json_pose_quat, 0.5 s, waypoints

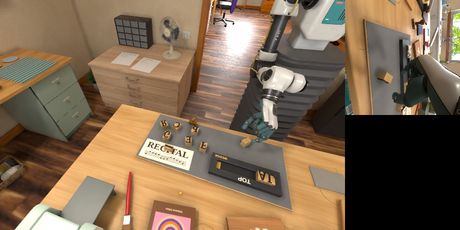R 473 -305 77, 16 -55 -82, 90 43 -12, 32, tips 15 14 124, 15 79 125, 7 43 74, -10 40 66, -21 39 60. Base. Camera 908 -552 559, -70 -9 -70, -15 99 2
{"arm": {"position": [0.473, -0.305, 0.077], "rotation": [0.221, 0.494, 0.816, -0.205], "gripper": 0.032, "thumb": [0.015, 0.014, 0.124], "index": [0.015, 0.079, 0.125], "middle": [0.007, 0.043, 0.074], "ring": [-0.010, 0.040, 0.066], "little": [-0.021, 0.039, 0.060]}, "base": [0.000, 0.000, 0.000]}

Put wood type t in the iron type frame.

{"arm": {"position": [0.467, -0.306, 0.078], "rotation": [0.351, 0.226, 0.896, -0.149], "middle": [0.007, 0.044, 0.073], "ring": [-0.010, 0.040, 0.065]}}
